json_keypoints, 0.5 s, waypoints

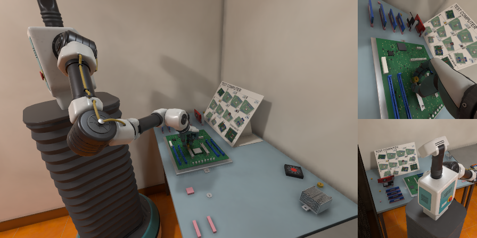R 344 -364 55, 3 0 -100, 95 32 3, 19, tips 15 30 124, 23 64 125, 6 64 125, -10 40 65, -21 39 58. Base. Camera -132 -881 510, 58 70 -41, 75 -66 -6
{"arm": {"points": [340.2, -364.6, 175.1, 324.8, -370.4, 54.6, 362.2, -357.6, 55.7], "thumb": [14.9, 29.8, 123.9], "index": [23.4, 64.4, 125.1], "middle": [5.9, 64.1, 124.8], "ring": [-10.0, 40.3, 65.0], "little": [-21.2, 38.8, 57.8]}, "base": [0.0, 0.0, 0.000]}

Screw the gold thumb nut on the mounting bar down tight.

{"arm": {"points": [343.2, -366.3, 176.4, 335.7, -380.8, 55.9, 353.8, -346.0, 57.0], "thumb": [15.2, 29.6, 123.9], "index": [23.4, 63.7, 125.1], "middle": [5.9, 63.6, 124.8], "ring": [-10.0, 40.3, 65.5], "little": [-21.1, 38.7, 58.5]}, "base": [0.1, 0.1, 0.001]}
